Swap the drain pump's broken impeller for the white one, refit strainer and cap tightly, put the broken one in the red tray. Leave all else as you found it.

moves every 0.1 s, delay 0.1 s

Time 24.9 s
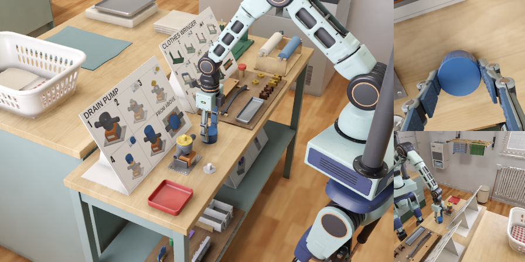C537 R511755586500600500549500587058e560615564

R500500500
R500498500
R500490500
R500480500
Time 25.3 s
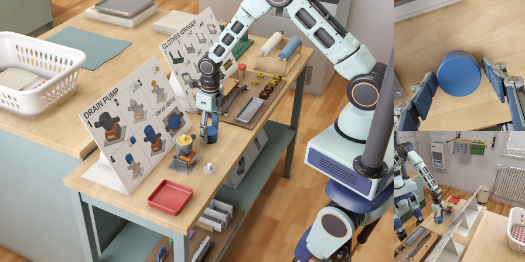C537 R511755586500600500549500587072e560615564

R499469498501499503500
R497462495501497506500
R493461487502495510500
R488466480503494512500
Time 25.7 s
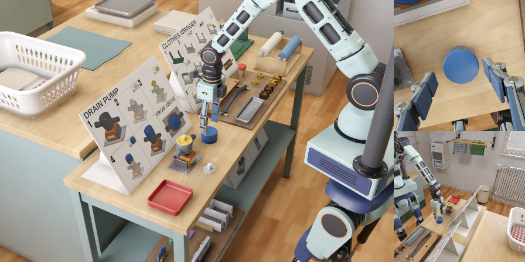C537 R510743585495600501547501588072e567607561

R485471475504493513500
R485477475504493513500
R484480474505492514500
R483482473505492514500
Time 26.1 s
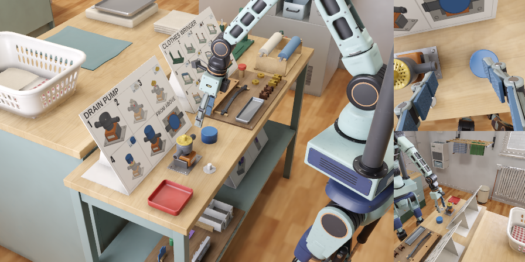C537 R505730575476597505537504593072e577596553

R482484471505493514500
R480486470505494514500
R479490468506494512500
R479496468505495511500
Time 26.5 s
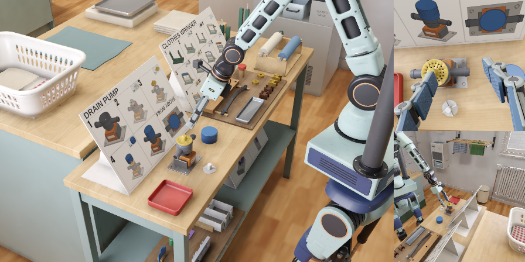C537 R497722563455589509526503596072e581591544

R485505477503497507500
R493513489502498504500
R497510497
hold
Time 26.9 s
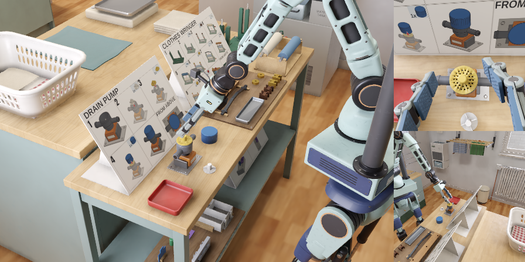C537 R490724553445583512521500598072e576592534

hold
hold
R499507500500500500460
R499514500500500500460
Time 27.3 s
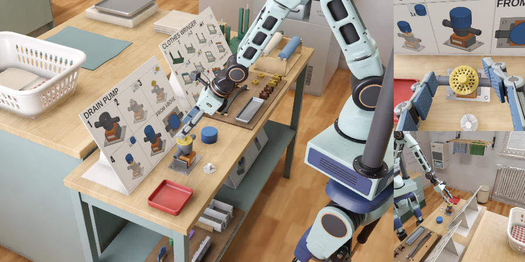C537 R490725553444582512520500598072e575593534

R499517500500500500461
R500515500
R501509500
hold
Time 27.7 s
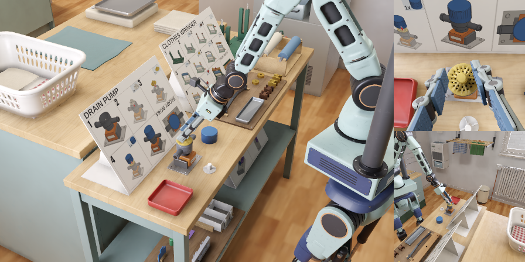C537 R490731552444582512520500598031e569596534

hold
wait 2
R500500500500500500470
hold
hold
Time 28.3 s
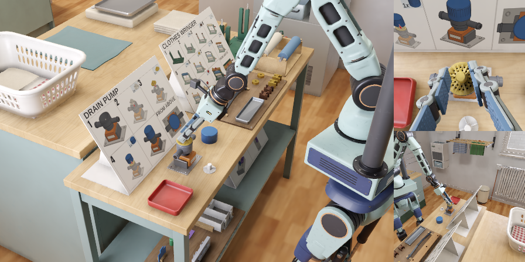C537 R490732553444582512520500598030e569596534

hold
hold
hold
R500497500
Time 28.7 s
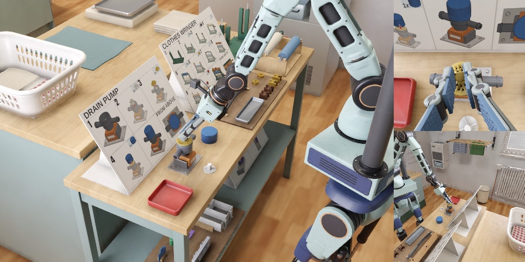C537 R490732553444582512520500598015e569596534

R500491500
R506485502500501500500
R517480506500502500500
R530484510500502500500
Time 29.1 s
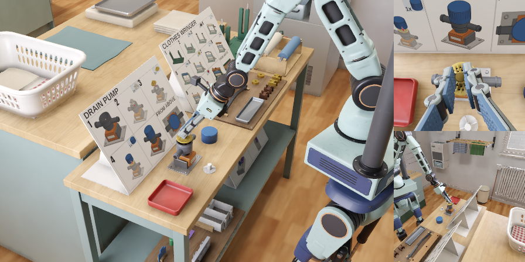C537 R491728553444582512521500598014e572594534

R541495513500503500500
R543510515500504500500
R539525514500505499500
R531538511500505499500
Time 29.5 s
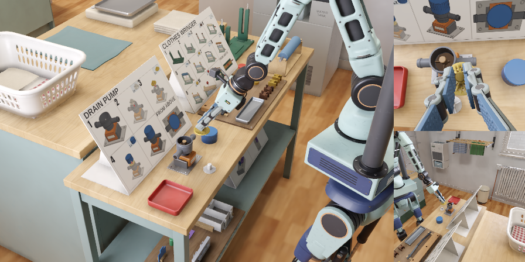C537 R507726558444582514525500597014e582589536

R521544507500505500500
R514544504500505500500e456531507
R508538502e461531504
R504528501500502499500e472524503
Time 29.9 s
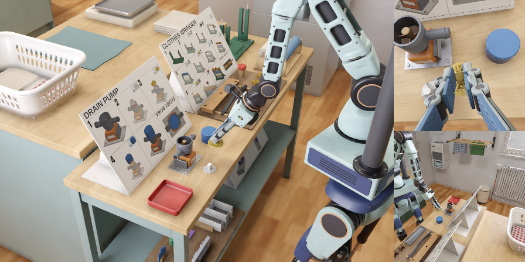C537 R517743562446582518532500595014e567599541

R502518501e482517503
R500513500e488512502
R500511499e490511502
R500508500e493508502
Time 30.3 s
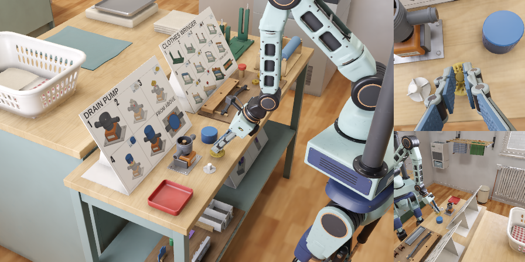C537 R518753562447582519534500594014e557608542

R500504500e497504501
Re499501500
hold
hold
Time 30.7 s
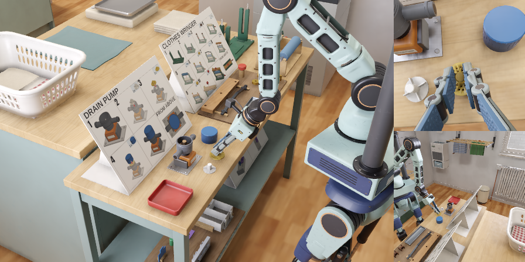C537 R518755562447582519534500594014e555610542

R500501500
R500502500
hold
hold
R500502500500500500518
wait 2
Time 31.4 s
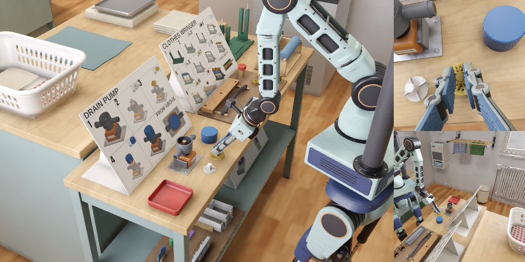C537 R518755562447582519534500594017e555610542

hold
R500494500
R499485500
R498474500499499497500
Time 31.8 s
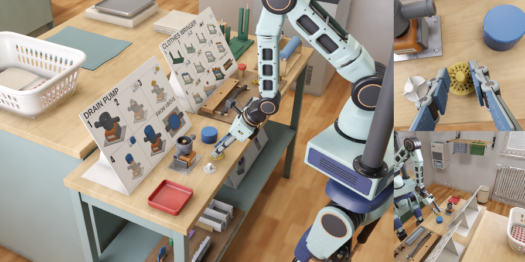C537 R518755562447582519534500594032e555610542

R495465499498498491500
R489462497497498487500
R484462495496497485500
R480468494496496484500
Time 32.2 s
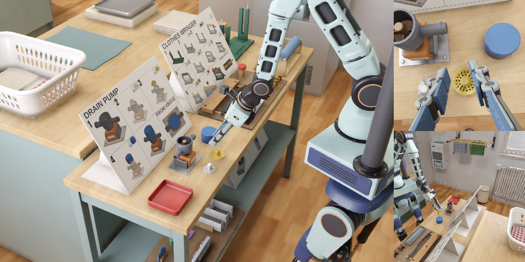C537 R515741561456588516532499595032e570596538

R477474495496496484500
R472478492495497483500
R469482490495497484500
R465488488495496485500
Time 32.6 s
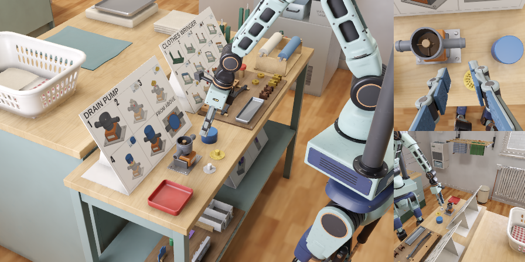C537 R506729559478597508527498596032e575593539

R463496487495496486500
R468505489496497489500
R482514493498499494500
R494514497499500498500
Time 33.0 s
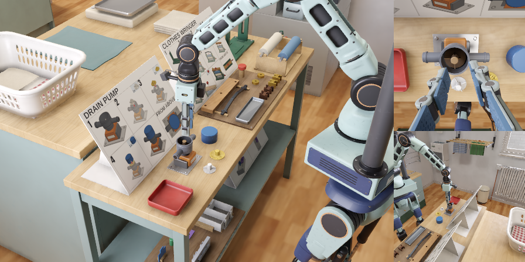C537 R491726553498600501521499598032e561604542

R499507500
hold
hold
hold
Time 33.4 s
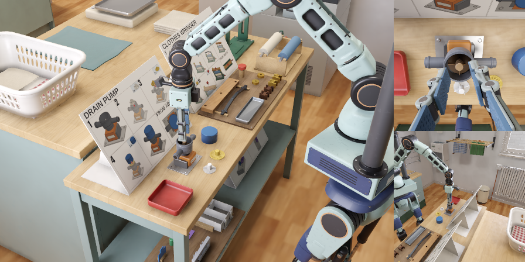C537 R489730553501600500521500598032e558607542

R500504500500500501483
R500508500
R500509500
R500509500
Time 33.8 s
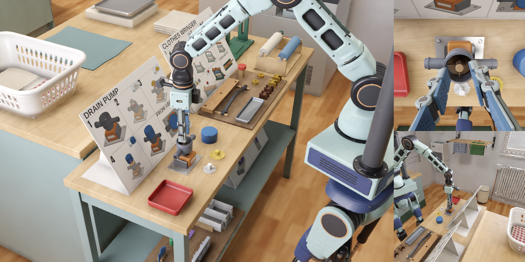C537 R489732553500600500521500598032e558607542

R500508500
R500507500
R500507500
R500507500
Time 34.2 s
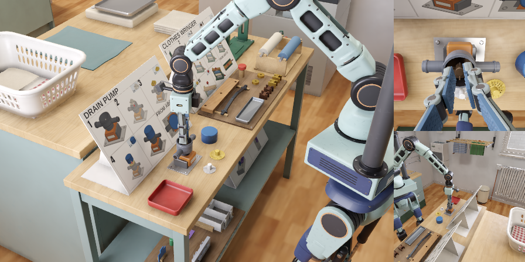C537 R489735553500600500521500598015e556609543

R500505500
hold
hold
hold
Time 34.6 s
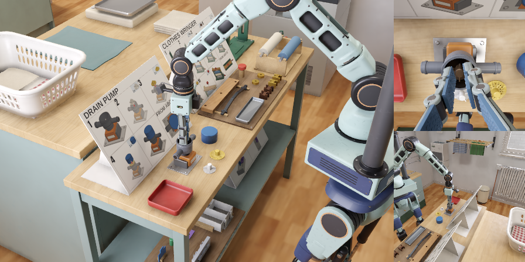C537 R489737553499600500521500598015e556610543

hold
hold
R500500500500500500485
hold
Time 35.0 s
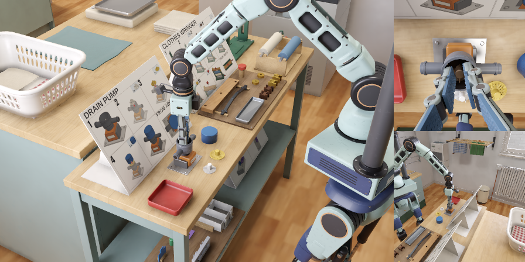C537 R489737553500600500521500598015e555610543

hold
hold
hold
hold
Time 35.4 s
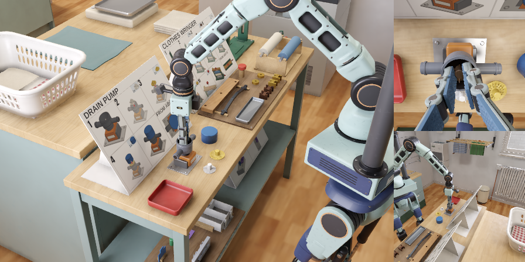C537 R489737553500600500521500598013e555610543

R500496500
R500489500
R500483500
R500481500500499499500
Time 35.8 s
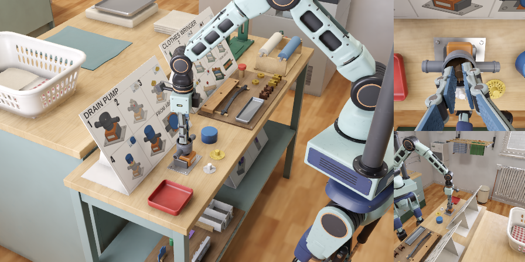C537 R489734553499600500521500598012e556609543

R498481493500498499500
R496483480500497500500
R493490466500495500500
R492501456500493500500
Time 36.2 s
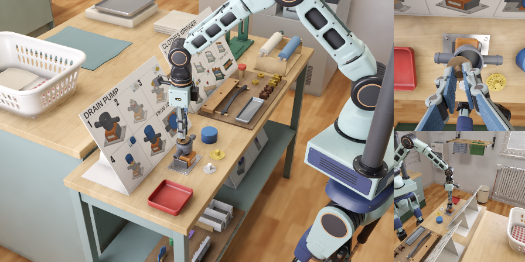C537 R488726547500600500517500598012e559605541

R491512452500491500500
R491517452500490500500
R491520452500490500500
R491524455500491500500
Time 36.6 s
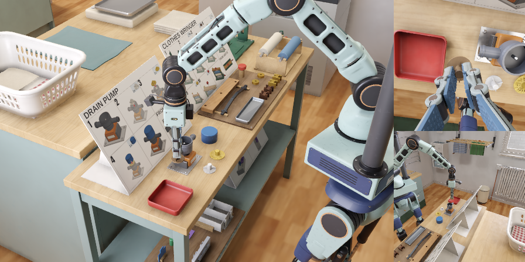C537 R484731526500600500504500600012e555608533

R492529460499491501500
R494535467499492501500
R496534478500494501500
R498529491500496500500
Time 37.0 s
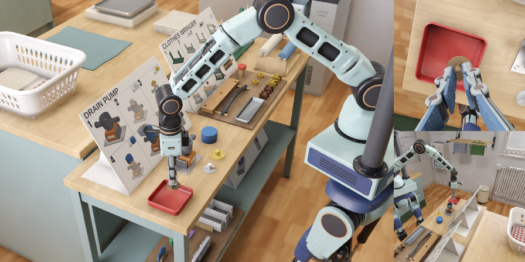C537 R481745510500600500491500600012e548616525

R500521499
R501515501
R500509500
hold
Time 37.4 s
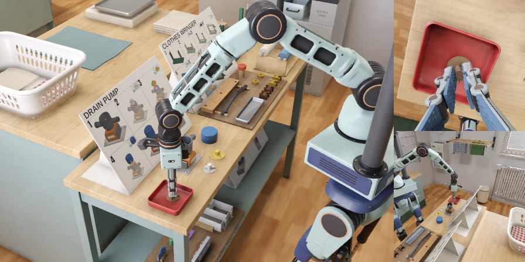C537 R481753509500600500489500599012e543623524

hold
hold
R501501500500500500521
hold
hold
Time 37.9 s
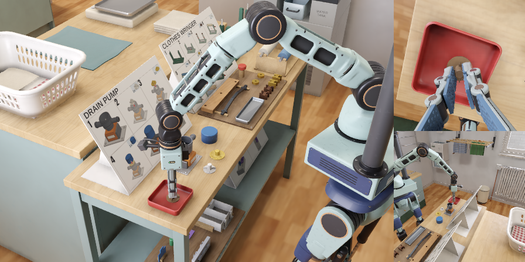C537 R481754509500600500489500599017e543623524

R499500500
hold
hold
R500494500
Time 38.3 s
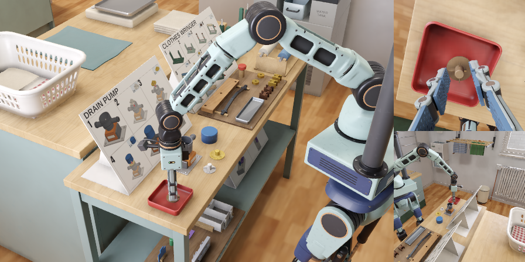C537 R481754509500600500489500599034e543623524

R501484501
R508477509500502500500
R518475521500505500500
R527478532500507500500
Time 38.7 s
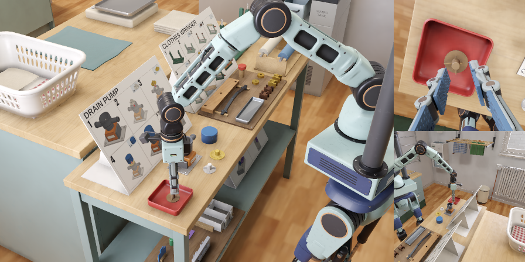C537 R484747512500600500491500600034e546619524

R532484537500509500500
R534490538500510499500
R534494539500510499500
R533498539500509499500
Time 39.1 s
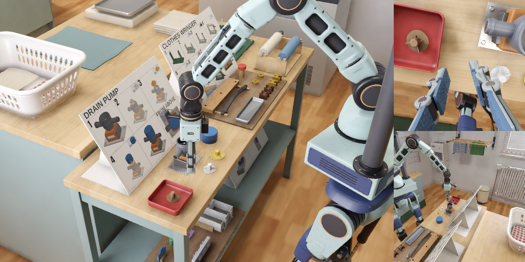C537 R497740528499600500505500600034e556607532

R533504538500508499500
R527511530500506499500
R515517517500504500500
R506516508
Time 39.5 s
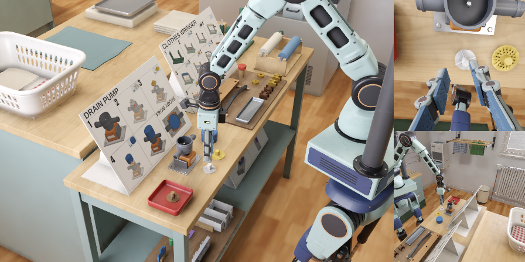C537 R510743542500600500515500599034e562602539

R502508503
hold
hold
R500500499
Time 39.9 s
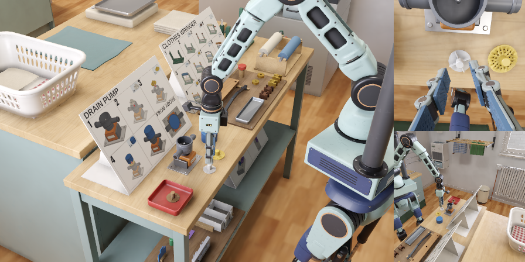C537 R511746543500600500516500599034e561604540

hold
R500501500500500500496
R499508501
R498516502
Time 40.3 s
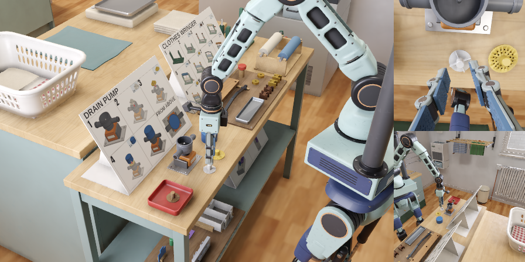C537 R510747543499600500516500599031e560604540

R498520501
R499517500
R500510500
hold
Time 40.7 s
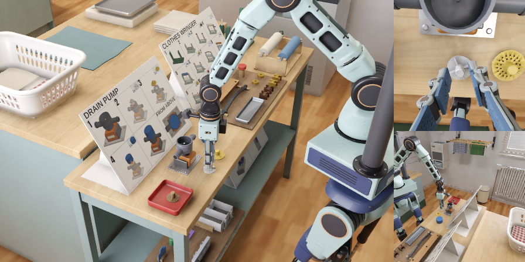C537 R510754544500600500516500599030e556609541

hold
hold
R500500500500500500470
hold
hold
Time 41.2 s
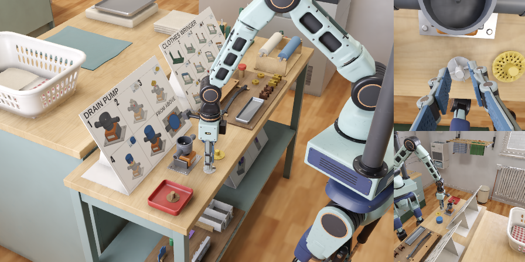C537 R510755544500600500516500599027e555609541

hold
hold
hold
R500495500
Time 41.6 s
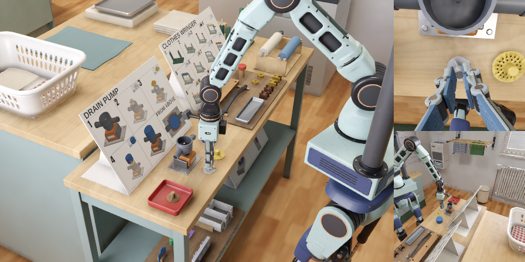C537 R510755544500600500516500599013e555609541

R500486500
R499474500500501500500
R497463501
R494457503500501499500
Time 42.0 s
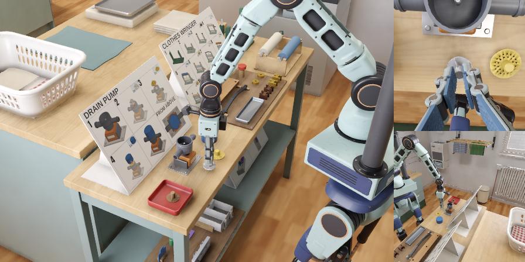C537 R510749544499600500517500599012e559606540

R489455505500502499500
R482459508
R475464511500501499500
R468476514500501500500
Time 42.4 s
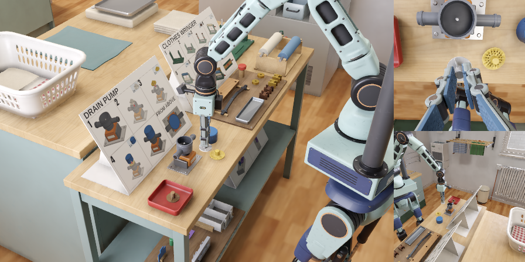C537 R505730546500600500519500598012e567598539

R463492516500502500500
R468505514
R480514508
R492514503
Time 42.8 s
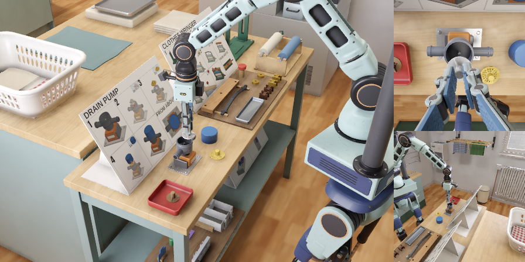C537 R491725552501600500521500598012e562604542

hold
hold
hold
R500505501
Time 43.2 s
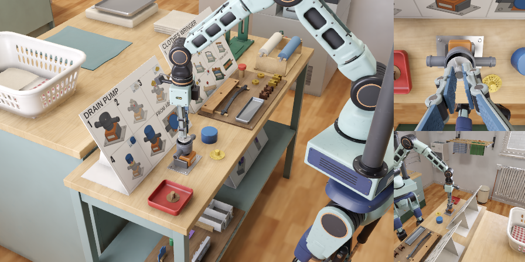C537 R489728552500600500521500598012e559606543

R500510501
R500512501
R500511500
R500511499
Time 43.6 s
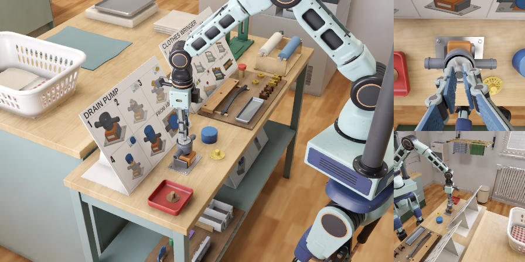C537 R489731553500600500521500598012e558607543

R500511500
R500511500
R500510500
R500506500
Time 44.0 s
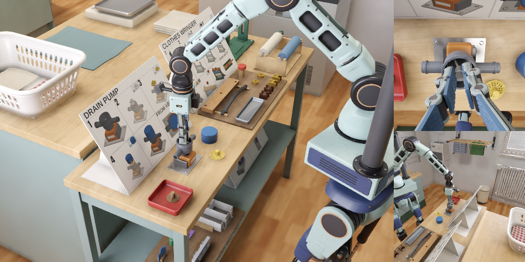C537 R489736553500600500521500598012e556610544

hold
hold
R500503500500500500510
R500503500500500500505
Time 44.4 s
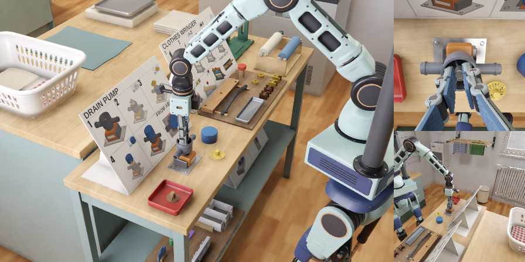C537 R489737553500600500521500598012e555610544

hold
hold
hold
hold
R499496500
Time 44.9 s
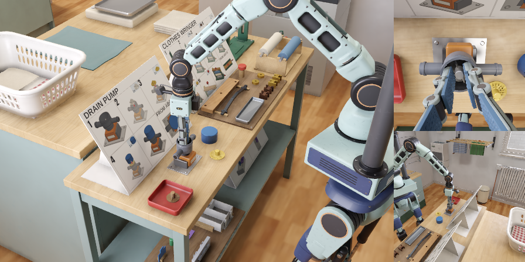C537 R489738553500600500521500598017e555611544

R499490500
R502481501501500502500
R508474503501501504500
R520477506502502507500
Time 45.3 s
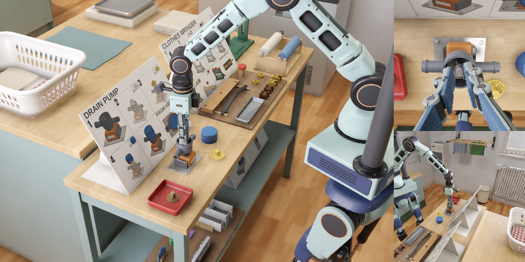C537 R489734553499600500521500598018e557608543

R531488510504503512500
R536498511506504515500
R536505511506504516500
R532512510505504516500
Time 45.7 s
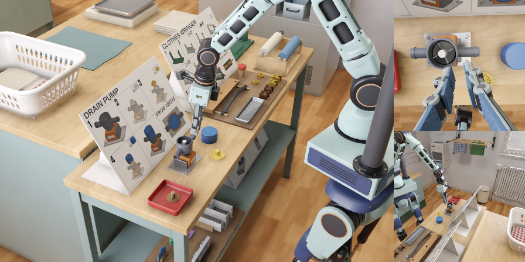C537 R501728557482598506525498597018e572595540

R529517508504504517500
R525524506504503517500
R521531505504503516500
R515533505504503513500
